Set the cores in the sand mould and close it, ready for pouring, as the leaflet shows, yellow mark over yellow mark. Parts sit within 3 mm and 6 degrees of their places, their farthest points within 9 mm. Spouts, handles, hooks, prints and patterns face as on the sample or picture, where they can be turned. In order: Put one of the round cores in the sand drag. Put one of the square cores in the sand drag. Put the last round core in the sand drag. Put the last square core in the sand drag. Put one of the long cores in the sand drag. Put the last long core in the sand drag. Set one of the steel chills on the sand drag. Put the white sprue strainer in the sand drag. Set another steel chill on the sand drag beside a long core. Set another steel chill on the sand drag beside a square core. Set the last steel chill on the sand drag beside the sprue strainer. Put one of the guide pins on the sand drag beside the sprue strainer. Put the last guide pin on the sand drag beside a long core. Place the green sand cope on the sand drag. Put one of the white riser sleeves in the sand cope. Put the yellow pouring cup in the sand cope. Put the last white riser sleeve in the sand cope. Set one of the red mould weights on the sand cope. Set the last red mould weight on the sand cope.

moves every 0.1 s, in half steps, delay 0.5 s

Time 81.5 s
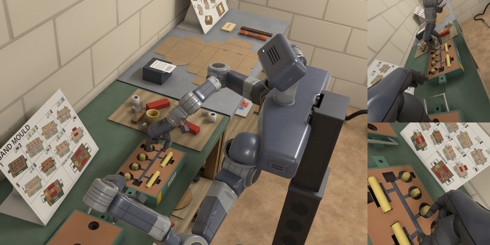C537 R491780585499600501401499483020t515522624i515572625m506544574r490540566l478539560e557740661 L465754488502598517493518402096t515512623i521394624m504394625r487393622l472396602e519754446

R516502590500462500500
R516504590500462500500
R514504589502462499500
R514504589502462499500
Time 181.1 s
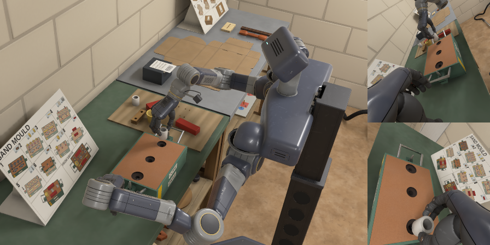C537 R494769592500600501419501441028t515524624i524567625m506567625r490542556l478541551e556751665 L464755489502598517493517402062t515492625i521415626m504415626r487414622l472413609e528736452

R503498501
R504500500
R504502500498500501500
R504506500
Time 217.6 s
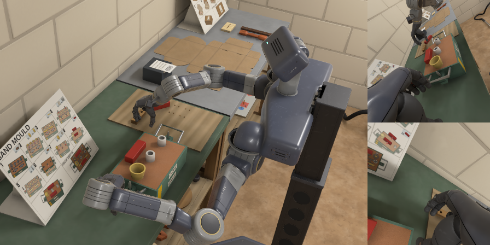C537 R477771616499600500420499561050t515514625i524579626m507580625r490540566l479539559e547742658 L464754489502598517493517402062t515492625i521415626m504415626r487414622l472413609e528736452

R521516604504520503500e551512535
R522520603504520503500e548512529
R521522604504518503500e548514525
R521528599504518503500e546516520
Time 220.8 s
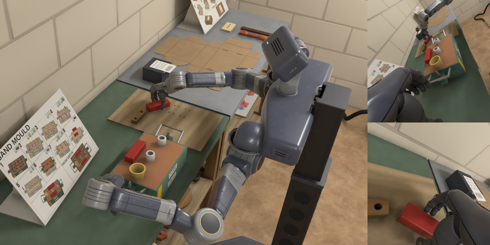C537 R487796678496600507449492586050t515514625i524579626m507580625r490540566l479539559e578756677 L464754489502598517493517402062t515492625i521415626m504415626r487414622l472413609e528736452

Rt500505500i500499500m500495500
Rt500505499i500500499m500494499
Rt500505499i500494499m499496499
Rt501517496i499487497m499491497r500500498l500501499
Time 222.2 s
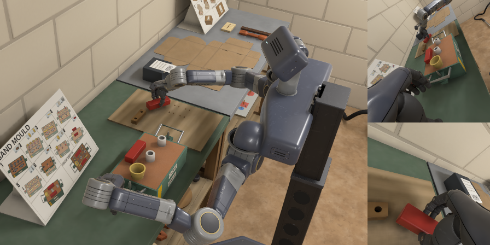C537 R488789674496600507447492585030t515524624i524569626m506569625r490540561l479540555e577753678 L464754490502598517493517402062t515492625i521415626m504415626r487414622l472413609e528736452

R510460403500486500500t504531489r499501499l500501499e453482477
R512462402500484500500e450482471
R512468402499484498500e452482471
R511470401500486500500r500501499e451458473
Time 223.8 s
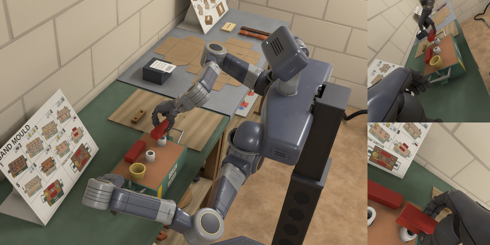C537 R495763588493600505415491552030t515524624i524569626m506569625r490543556l478542551e540714648 L464754489502598517493517402062t515492625i521415626m504415626r487414622l472413609e528736452

R507534465498494501500e490522471
R505530488t503531489i497482495m500486495e496516487
R504516500
hold
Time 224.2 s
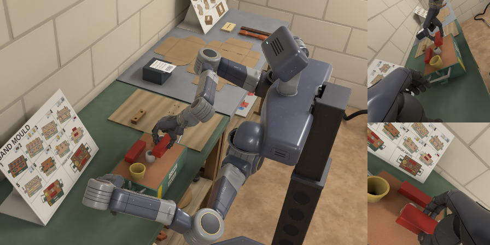C537 R497767567492600504410491543030t515524624i524569626m506569625r490543556l478542551e534715632 L464755489502598517493517402062t515492625i521415626m504415626r487414622l472413609e528736452

hold
hold
R503494501
hold
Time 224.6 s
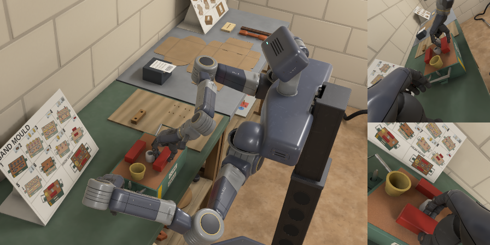C537 R497774562492600503409491541030t515524624i524569626m506569625r490543556l478542551e532719628 L464755489502598517493517402062t515492625i521415626m504415626r487414622l472413609e528736452

R505496502
R508496503
R510496502
R510498502
R507500501
R504502500
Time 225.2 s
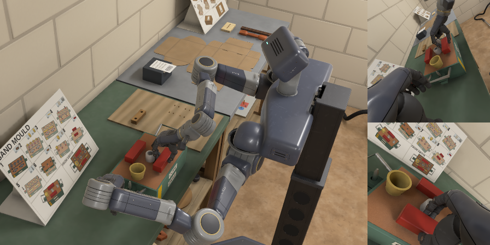C537 R497774562492600503409491541030t515524624i524569626m506569625r490543556l478542551e532719628 L464754489502598517493517402062t515492625i521415626m504415626r487414622l472413609e528736452

R503502501
R503502501
R503502501
R504502500
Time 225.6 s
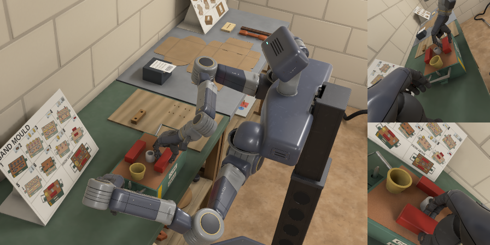C537 R498775563492600503409491541030t515524624i524569626m506569625r490543556l478542551e532719628 L464754489502598517493517402062t515492625i521415626m504415626r487414622l472413609e528736452

hold
hold
R503494501500500500500
hold
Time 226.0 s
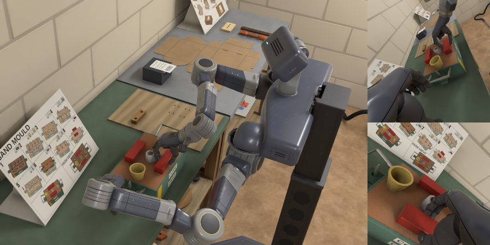C537 R498777563492600503409491541030t515524624i524569626m506569625r490543556l478542551e532720628 L464754489502598517493517402062t515492625i521415626m504415626r487414622l472413609e528736452

hold
hold
hold
hold
hold
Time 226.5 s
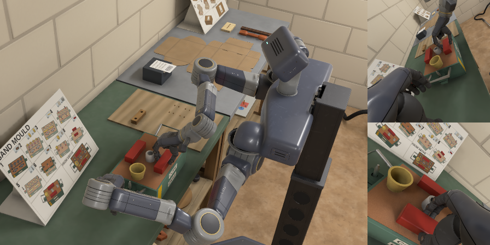C537 R498777563492600503409491541030t515524624i524569626m506569626r490543556l478542551e532720628 L464755489502598517493517402062t515492625i521415626m504415626r487414622l472413609e528736452

hold
R503498501t502522493i498487496m500490496
Rt500507499i499496499m500497499
Rt500499500i500501500m500501500
Rt500498500i500502500m500502500
Rt500497500i500503500m500503500
Rt500496500i500504500m500504500r500500501
Ri500504500m500505500r500499504l500498504
Rt501498500l500499503
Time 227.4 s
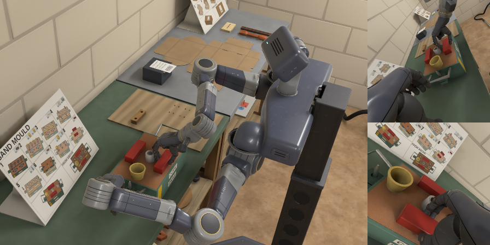C537 R498777563492600503409491541033t514523624i523570626m506571626r490543556l478542551e532720628 L464754489502598517493517402062t515492625i521415626m504415626r487414622l472413609e528736452

Ri500500499m500503499r500497504l501497504
Rm500501499r500499505l501498503
R503498501t500496500i500504500m500504500l501499503
R505490502t500487500i500513500m500512500r500501503
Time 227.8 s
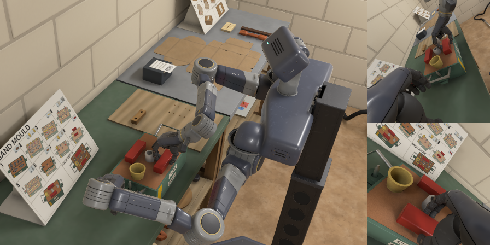C537 R498777563492600503409491541041t514519624i523575626m506575626r490542558l478541552e532720628 L464754489502598517493517402062t515492625i521415626m504415626r487414622l472413609e528736452

R507480501t500484500i500516500m500515500r500500502l500500501
R508468503l500500501
R510458506m500504500l500500501
R516450519r500500501e508468516
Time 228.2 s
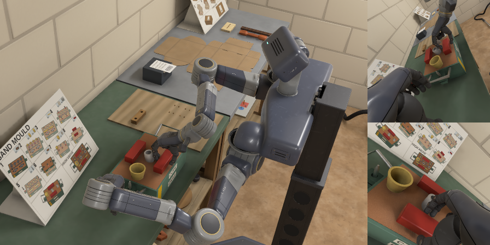C537 R498777563492600503409491541044t515518624i523576625m506578625r490540564l479538557e532720628 L464754489502598517493517402062t515492625i521415626m504415626r487414622l472413609e528736452

R523448529l500501501e514450524
R530448532e519444529
R533450535e520456530
R534452537e520470530
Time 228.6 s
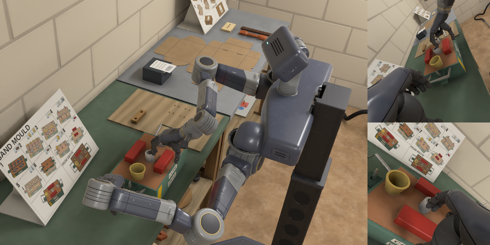C537 R499770563492600503409491541074t515502624i523591625m506592625r490540565l479538559e533718629 L464754489502598517493517402062t515492625i521415626m504415626r487414622l472413609e528736452

R535456538e520480535
R534462537e520482535
R533468535
R530476532502500499500
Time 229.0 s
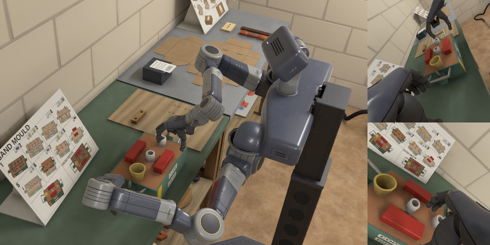C537 R505759570491600503409491541075t515501624i523592625m506592625r490540566l478539559e537707635 L464754489502598517493517402062t515492625i521415626m504415626r487414622l472413609e528736452

R525486528
R518498518
R512506510
R505506506
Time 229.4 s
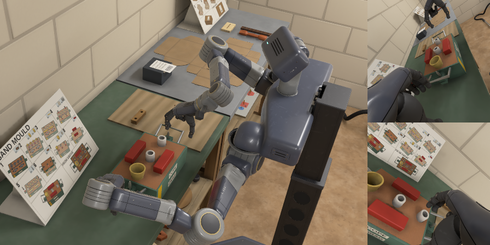C537 R512750578491600503409491541075t515501624i523592625m506592625r490540566l478539560e541703643 L464754489502598517493517402062t515492625i521415626m504415626r487414622l472413609e528736452

R504502503
hold
hold
hold
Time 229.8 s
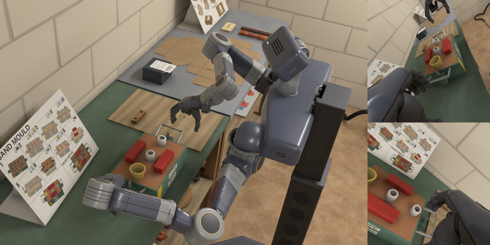C537 R516749582492600504409491541075t515501624i523592625m506592625r490540566l478539560e543702647 L464754489502598517493517402062t515492625i521415626m504415626r487414622l472413609e528736452

hold
hold
hold
hold
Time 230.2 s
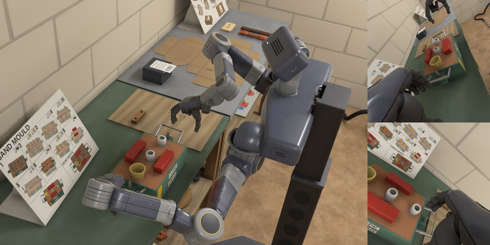C537 R516750582492600504409491541075t515501624i523592625m506592625r490540566l478539560e543703647 L464754489502598517493517402062t515492625i521415626m504415626r487414622l472413609e528736452

hold
hold
hold
hold
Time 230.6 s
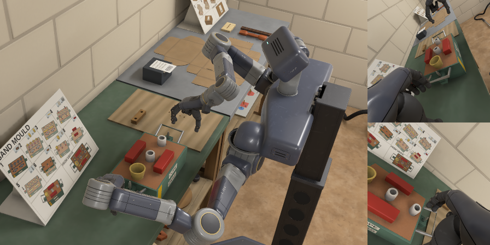C537 R516750582492600504409491541075t515501624i523592625m506592625r490540566l478539560e543703647 L464754489502598517493517402062t515492625i521415626m504415626r487414622l472413609e528736452

done
